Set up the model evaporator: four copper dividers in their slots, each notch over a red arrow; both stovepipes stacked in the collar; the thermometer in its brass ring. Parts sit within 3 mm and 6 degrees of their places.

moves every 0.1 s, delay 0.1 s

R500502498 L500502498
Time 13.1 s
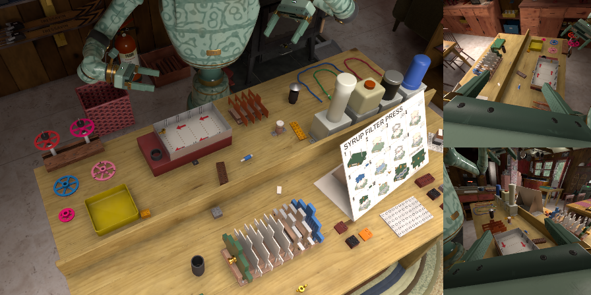C552 R446722497598517495500471404110e379735563 L547686506451556433438531572110e619705570

R500502497 B500498503
B500494510
B500489520
B501484530
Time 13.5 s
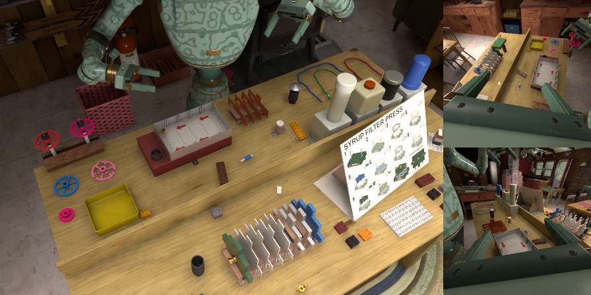C552 R447722495599517498503471404110e377735560 L548686508453555432435531570110e617705574

B501478540
B501473549
B502469556
B503466562
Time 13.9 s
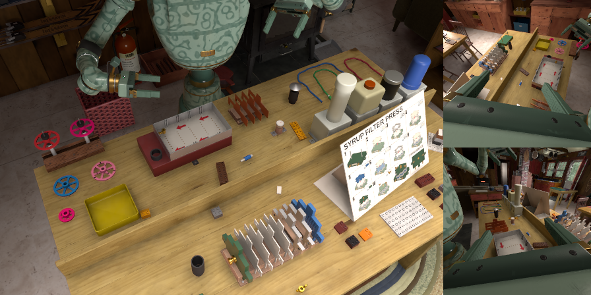C552 R450722488598516512517471406110e373735541 L548686515463555425426531560110e608705590

R500502497 B503463568
B503460574
B503458576
B503457578
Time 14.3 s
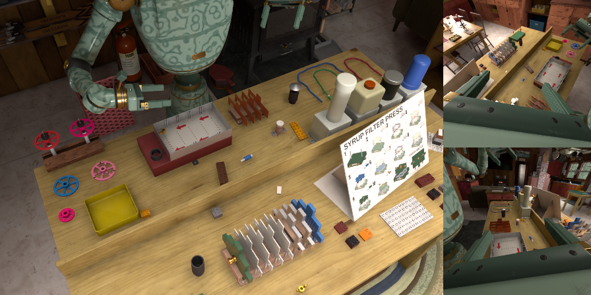C552 R458722478593516534537471412110e370735513 L548686525480555419415531542110e589705612

L500500496 B504457578
B504457578
B503458576
B503461572
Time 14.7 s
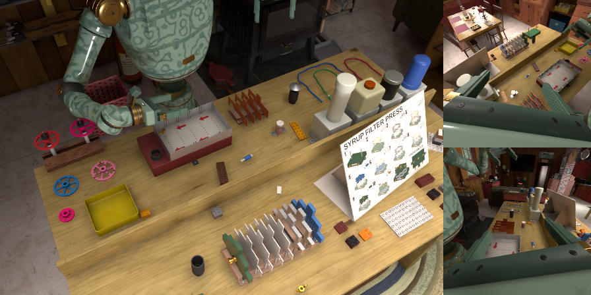C552 R469722468582516555557471423110e375735482 L545686536500556417407531520110e564705630

B503463568
B502466561
B502470555
B502474546
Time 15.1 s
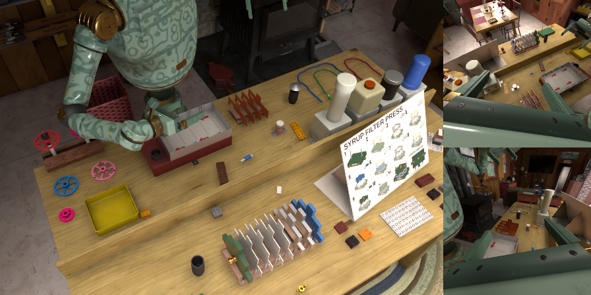C552 R479722463570516570571471436110e385735458 L540686544516556418405531502110e542705640

B501479538
B500484530
B500490519
B500495509
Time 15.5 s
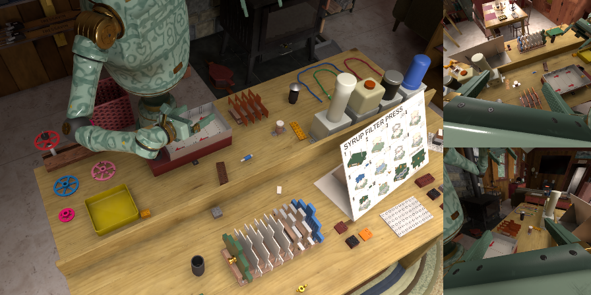C552 R484722461563516576576471443110e391735448 L537686548524556420405531493110e530705644

hold
hold
hold
hold
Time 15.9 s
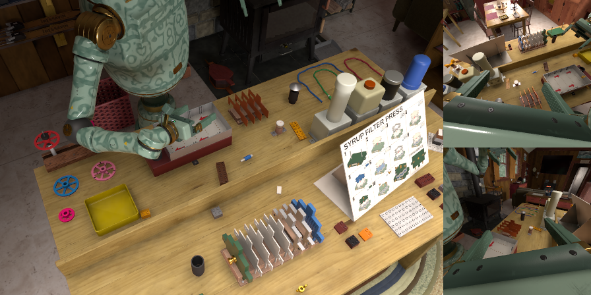C552 R484722462563516576577471443110e391735447 L538686548524556420405531493110e529705644

L502502498500500500500
R503501499 L502502498
R505499498501501499500
R509496496502502497500e486498504
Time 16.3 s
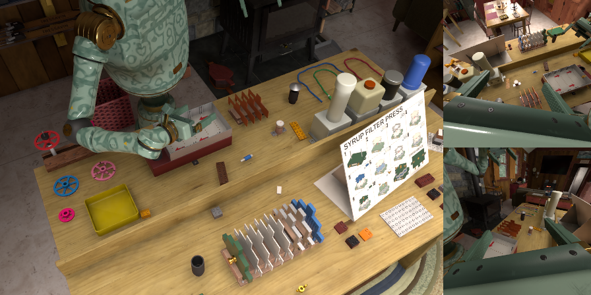C552 R485722462563516576576470442110e391735448 L537687548524556421405531493110e529705644

R513492494503503495500e486496501
R516488492505505493500e487497501
R520485489506507492500e488497501
R523483485508509492500e489495499
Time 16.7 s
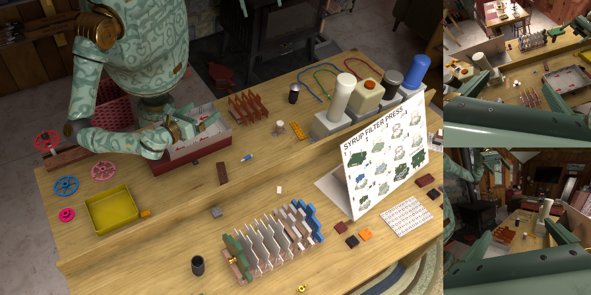C552 R491716459570505572569467435110e392733445 L537687548524556421405531493110e529705644

R526481480510512492500e488494498
R528479474511515492500e488493497
R529480468513517493500e488492496
R529483460515519494500e489491495
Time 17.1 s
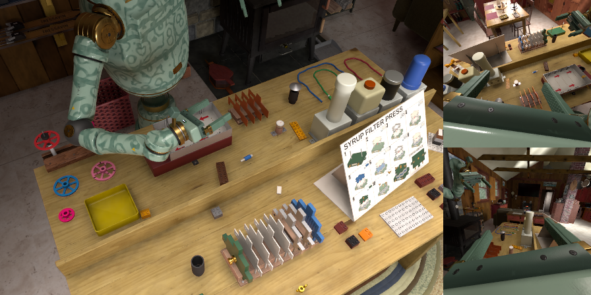C552 R502706449582485555550473418110e395730442 L537687548524556421405531493110e529705644

R529489453516521497500e488491495
R528495446516524500500e487489494
R525503441517526503500e487488494
R520514436518528507500e486488494
